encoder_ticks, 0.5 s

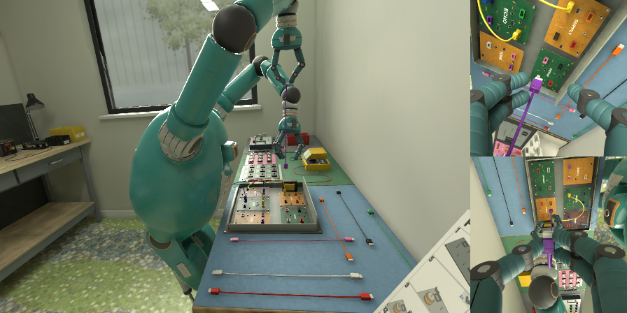R joints 157 59 -88 85 -39 102 69, 374 -71 492, 0 14 -99, -100 3 0, 9, tips 0 -14 145, 12 12 147, -12 13 147. L joints 147 58 -118 118 -44 45 81, 382 32 204, -8 -33 -94, 93 31 -19, 41, tips 0 30 145, 12 -29 146, -12 -29 146. Torso joints 438. Base. Camera 305 -937 501, -13 95 -28, 99 11 -8
3837,2719,1043,3020,1599,3214,2832,9,0,-14,145,12,12,147,-12,13,147,3717,2712,704,3396,1546,2565,2974,41,0,30,145,12,-29,146,-12,-29,146,438,0,0,2048

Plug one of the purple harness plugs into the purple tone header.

3837,2719,1043,3020,1599,3214,2832,0,0,-2,140,12,3,143,-12,5,144,3741,2682,684,3418,1541,2488,3082,28,0,25,145,12,-24,146,-12,-22,146,438,0,0,2048
